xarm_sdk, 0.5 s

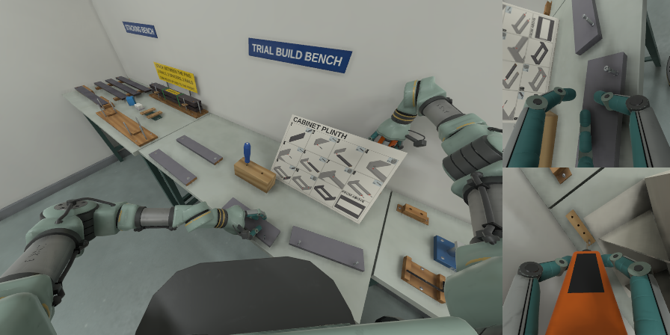R 579 -542 185, 2 -1 -100, 23 97 -1, 36, tips 0 -29 145, 27 14 145, -15 11 145. L 399 -55 35, 17 -80 -58, -91 10 -41, 31, tips 0 21 144, 23 -13 146, -19 -13 145. Base. Camera 106 -7 621, 70 -5 -71, -7 -100 0
right.set_servo_cartesian([578.8, -541.9, 184.7, -179.5, 1.1, 166.9])
right.set_gripper_position(214)
right.move_thumb(0.0, -28.7, 145.3)
right.move_index(27.1, 14.3, 145.4)
right.move_middle(-14.7, 11.0, 145.0)
left.set_servo_cartesian([399.5, -55.2, 35.1, -144.6, -45.0, -122.9])
left.set_gripper_position(186)
left.move_thumb(0.0, 21.3, 143.7)
left.move_index(23.0, -13.2, 146.4)
left.move_middle(-19.0, -12.9, 145.0)
base.move(0.0, 0.0, 0.0)

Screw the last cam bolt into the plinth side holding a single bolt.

right.set_servo_cartesian([588.6, -531.8, 185.5, -180.1, 1.0, 167.0])
right.set_gripper_position(127)
right.move_thumb(0.0, 3.5, 128.3)
right.move_index(-11.9, -10.7, 117.4)
right.move_middle(20.3, -8.0, 114.0)
left.set_servo_cartesian([400.1, -55.2, 29.9, -144.9, -44.8, -122.5])
left.set_gripper_position(219)
left.move_thumb(0.0, 26.3, 146.0)
left.move_index(23.2, -13.1, 146.4)
left.move_middle(-22.1, -12.4, 145.9)
